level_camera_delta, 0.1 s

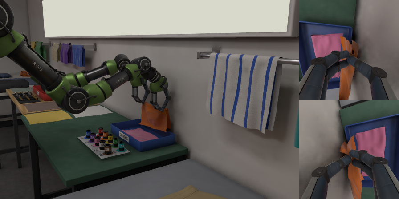R 64 318 1283, 18 98 9, -88 20 -43, 0, tips 0 -4 142, 12 9 145, -12 12 144. L -35 318 1437, 17 98 11, 83 -20 53, 0, tips 0 5 143, 12 -8 145, -12 -7 145. Base. Camera 487, 0 21 98, 100 0 0

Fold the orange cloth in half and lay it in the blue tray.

R500512500500501499500t500505497i500492497m500497499 L500512500501500499500t500494497i500505498m500505498 B500500500
